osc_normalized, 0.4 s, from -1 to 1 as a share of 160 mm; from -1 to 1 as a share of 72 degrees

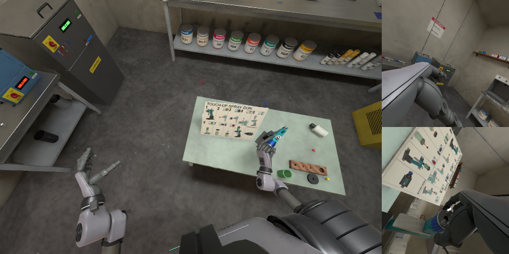R 231 -527 198, 44 -90 0, 87 42 26, 35, tips 15 12 125, 24 81 126, 5 43 73, -11 41 64, -27 37 58. L 383 286 451, 78 -52 -36, -61 -76 -22, 96, tips 15 12 123, 26 -105 124, 5 -106 125, -16 -106 122, -40 -102 103. Base. Head -18 69. Camera 213 -17 958, 34 -11 -93, -31 -95 0

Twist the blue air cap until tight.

[0.015, 0.009, -0.001, -0.226, 0.479, 0.002, 0.28, 0.000, 0.000, 0.000, 0.000, 0.000, 0.000, 0.000, -0.002, 0.006, 0.001, -0.005, 0.006, 0.000, 0.000, 0.000, 0.000, 0.000, 0.000, 0.000, 0.000, 0.000, -1.00, 0.000, 0.000, 0.000, 0.000, 0.000, 0.000, 0.000, 0.000, 0.000, 0.000, 0.000, 0.000, 0.000, 0.000, 0.000, 0.000, 0.000, 0.000, 0.000, 0.000]
